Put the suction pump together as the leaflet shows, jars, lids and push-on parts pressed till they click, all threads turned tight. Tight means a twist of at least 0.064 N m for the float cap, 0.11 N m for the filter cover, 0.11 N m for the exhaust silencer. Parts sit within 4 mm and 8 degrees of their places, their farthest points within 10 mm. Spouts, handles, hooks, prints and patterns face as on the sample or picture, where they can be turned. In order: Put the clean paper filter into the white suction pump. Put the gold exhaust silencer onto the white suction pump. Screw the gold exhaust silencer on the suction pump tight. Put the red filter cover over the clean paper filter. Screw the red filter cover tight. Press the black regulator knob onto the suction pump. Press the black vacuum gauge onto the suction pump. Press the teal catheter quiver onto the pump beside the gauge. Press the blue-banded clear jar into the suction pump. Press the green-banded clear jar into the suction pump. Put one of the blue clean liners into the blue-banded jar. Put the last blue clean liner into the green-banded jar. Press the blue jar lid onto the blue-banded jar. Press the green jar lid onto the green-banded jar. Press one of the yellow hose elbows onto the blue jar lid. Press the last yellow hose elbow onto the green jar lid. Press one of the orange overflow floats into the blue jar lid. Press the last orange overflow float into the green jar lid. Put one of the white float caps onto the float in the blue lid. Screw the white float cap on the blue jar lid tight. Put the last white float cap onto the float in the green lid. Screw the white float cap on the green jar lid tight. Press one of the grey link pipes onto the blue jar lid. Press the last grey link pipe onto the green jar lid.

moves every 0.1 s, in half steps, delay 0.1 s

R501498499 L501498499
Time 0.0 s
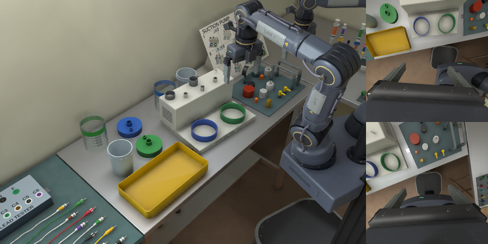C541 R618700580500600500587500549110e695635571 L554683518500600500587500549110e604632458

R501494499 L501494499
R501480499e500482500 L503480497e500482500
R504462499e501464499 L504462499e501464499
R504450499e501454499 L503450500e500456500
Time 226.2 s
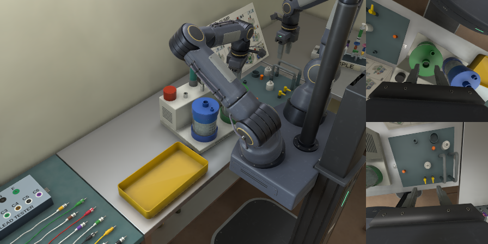C541 R618730616500600500571500570035e649616568 L559724568500600500465500406039e508646511

R512598471500492500500 L488484487500462500500
R508598475501490501500 L485486481500462500500
R506602481501490501500 L482486478500462500500
R504592490 L477484477500462500500
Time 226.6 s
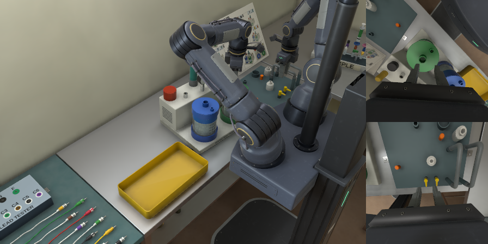C541 R620752611500600500567500575028e635621583 L555721565500600500493500400039e509641506

R501576496500498500500 L477484474500462500500
R500552497 L474482469500462500500
R500534500 L470482468500462500500
R500516500 L467482462500462500500e497482449
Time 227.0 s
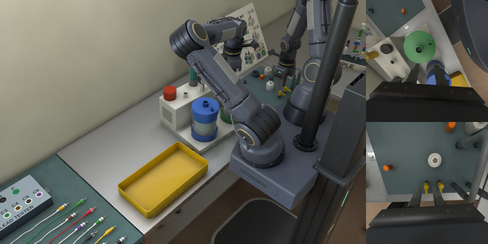C541 R620765610500600500566500575028e627630596 L550717559500600500523500403039e509635496

L464484460500464500500
R500498497 L461484457500462500500
L456484456500462500500
L455484454499462501500
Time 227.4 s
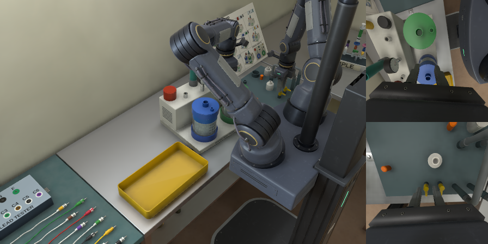C541 R620766610500600500566500575028e627630596 L541714550500600500549500413039e510630482

L455482452499462501500
L452482449500462500500
L450484448500462500500
L447484445500462500500
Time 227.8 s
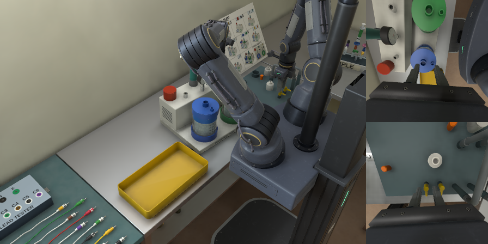C541 R620765610500600500566500575028e627630596 L530710540500600500572500431039e517625467

L449484446500464500500
L449484444500462500500
L449484444499462499500
L447486445499462499500
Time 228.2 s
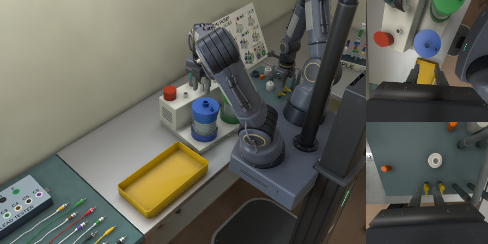C541 R620765610500600500566500575028e627630596 L519707528500600500589500454039e529620456

L446486447499462501500
L450486448499462501500
L449486446500462500500
L450488448500462500500
